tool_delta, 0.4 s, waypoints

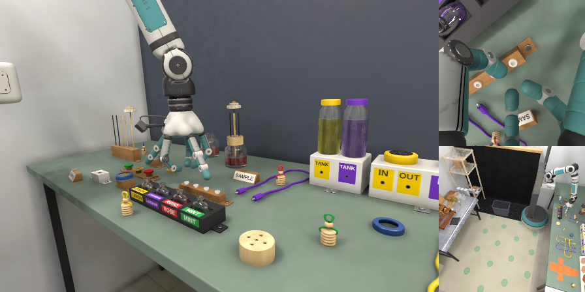R -96 189 611, 0 100 0, 66 0 75, 24, tips 0 -22 133, 112 -36 130, 11 16 133, -11 16 133, -112 -36 130. Base. Camera 249, -1 21 98, 100 5 0

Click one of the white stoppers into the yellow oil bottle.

R501501539500500500498t500503500i501499499m500500500r500501500l500500500 B500500500
